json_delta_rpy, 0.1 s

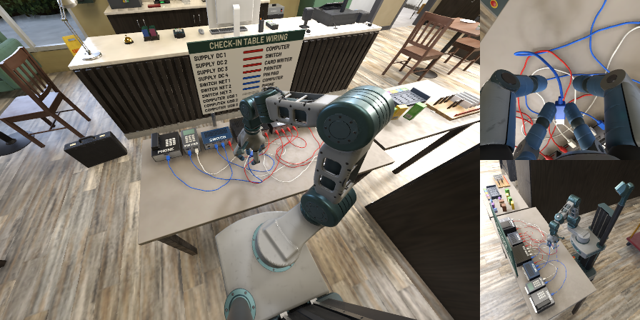R 421 -36 143, 1 -2 -100, 100 2 1, 40, tips 0 -37 158, 37 0 157, 0 21 159, -20 0 159. Base. Head -17 54. Camera 10 141 720, 56 -17 -81, -30 -95 0

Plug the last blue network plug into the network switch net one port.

{"arm": {"position": {"x": 14.2, "y": 21.4, "z": -5.8}, "rotation": {"roll": 0.1, "pitch": -0.2, "yaw": 4.9}, "grip": 0.16}}
